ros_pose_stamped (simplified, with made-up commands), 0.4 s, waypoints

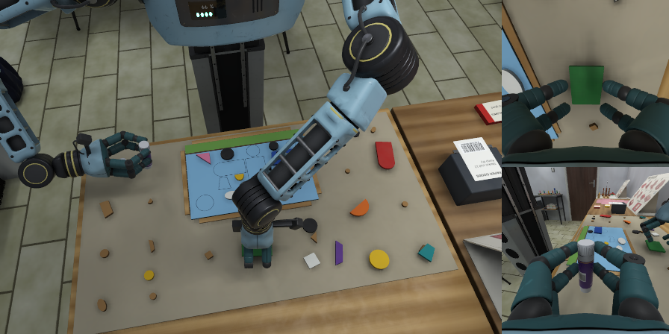R 236 -241 117, -17 97 -18, 99 17 0, 16, tips 19 -15 130, 19 17 131, -19 17 131, -19 -16 130. L 471 -13 28, -1 0 -100, 99 -15 -1, 41, tips 19 28 113, 19 -29 113, -19 -29 113, -19 28 113. Base. Camera 723 -53 805, -50 7 -86, 17 99 -2
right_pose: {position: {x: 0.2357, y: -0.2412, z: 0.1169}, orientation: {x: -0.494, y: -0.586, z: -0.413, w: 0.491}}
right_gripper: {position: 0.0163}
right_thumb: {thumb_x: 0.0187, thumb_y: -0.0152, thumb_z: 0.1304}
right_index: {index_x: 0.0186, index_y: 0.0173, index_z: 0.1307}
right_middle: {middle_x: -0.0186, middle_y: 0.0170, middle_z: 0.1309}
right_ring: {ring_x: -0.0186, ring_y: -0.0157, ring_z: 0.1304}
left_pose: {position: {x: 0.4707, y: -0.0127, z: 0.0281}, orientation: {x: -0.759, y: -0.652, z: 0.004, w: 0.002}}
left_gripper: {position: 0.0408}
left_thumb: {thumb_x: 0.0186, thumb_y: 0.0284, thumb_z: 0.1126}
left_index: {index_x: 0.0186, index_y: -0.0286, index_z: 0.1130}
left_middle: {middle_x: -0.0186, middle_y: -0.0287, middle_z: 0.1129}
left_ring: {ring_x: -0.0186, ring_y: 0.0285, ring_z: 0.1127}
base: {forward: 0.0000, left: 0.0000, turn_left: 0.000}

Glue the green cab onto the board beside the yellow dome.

right_pose: {position: {x: 0.2433, y: -0.1680, z: 0.1109}, orientation: {x: -0.495, y: -0.587, z: -0.413, w: 0.491}}
right_gripper: {position: 0.0014}
right_thumb: {thumb_x: 0.0187, thumb_y: 0.0078, thumb_z: 0.1193}
right_index: {index_x: 0.0186, index_y: -0.0196, index_z: 0.1077}
right_middle: {middle_x: -0.0186, middle_y: -0.0194, middle_z: 0.1084}
right_ring: {ring_x: -0.0186, ring_y: 0.0187, ring_z: 0.1090}
left_pose: {position: {x: 0.4715, y: -0.0138, z: 0.0064}, orientation: {x: -0.759, y: -0.652, z: 0.001, w: -0.001}}
left_thumb: {thumb_x: 0.0186, thumb_y: 0.0290, thumb_z: 0.1125}
left_index: {index_x: 0.0186, index_y: -0.0286, index_z: 0.1129}
left_middle: {middle_x: -0.0186, middle_y: -0.0289, middle_z: 0.1128}
left_ring: {ring_x: -0.0186, ring_y: 0.0286, ring_z: 0.1124}
base: {forward: -0.0001, left: 0.0000, turn_left: 0.000}
